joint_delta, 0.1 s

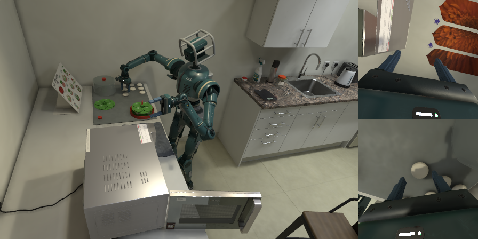R joints 77 88 -90 96 88 -77 -16, 370 -514 974, -1 0 -100, 41 -91 -1, 68. L joints 42 44 -12 125 23 -70 122, 560 291 1309, 100 -2 -9, 9 -2 100, 88. Torso joints 485. Base. Camera 1120 1242 2056, -51 -63 -59, -82 56 11

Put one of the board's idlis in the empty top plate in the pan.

R484492491486499525495500 L501499499499499500500500 B500500500
